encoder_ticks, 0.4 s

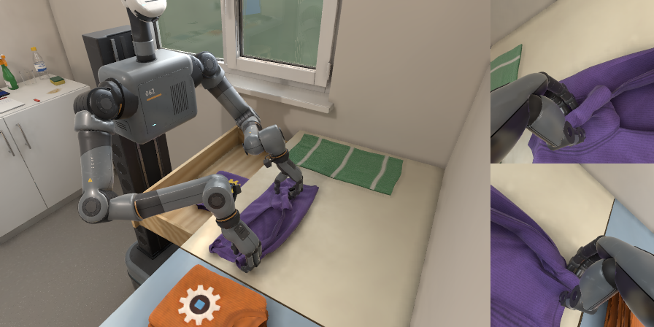R joints 23 34 -32 105 26 -84 40, 572 -171 164, -20 0 -98, 98 4 -20, 31, tips 17 23 123, 26 71 125, 6 71 125, -15 71 121. L joints 23 28 -38 111 15 -102 75, 525 134 171, -22 -12 -97, -85 -47 25, 31, tips 17 -23 124, 26 -71 125, 6 -71 125, -15 -71 121. Torso joints 602. Base. Camera 957 -645 911, -51 65 -57, 80 61 -2
2312,2434,1681,3245,2343,1098,2504,31,17,23,123,26,71,125,6,71,125,-15,71,121,2307,2367,1614,3306,2217,883,2902,31,17,-23,124,26,-71,125,6,-71,125,-15,-71,121,602,0,0,2048

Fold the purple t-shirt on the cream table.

2289,2447,1695,3309,2345,1059,2514,32,17,23,123,26,71,125,6,70,125,-15,71,121,2301,2359,1610,3352,2211,837,2915,31,17,-22,124,26,-71,125,6,-71,125,-15,-71,121,602,0,0,2048
